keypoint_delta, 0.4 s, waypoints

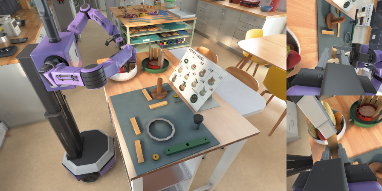R -114 551 1030, -12 71 70, 99 0 17, 26. L -123 513 1078, 48 66 -58, 12 -71 -70, 34. Base. Camera 1674, -1 64 77, 100 1 0

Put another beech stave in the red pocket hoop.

R500500500525500504476500495 L500500500496524524504476477 B500500500
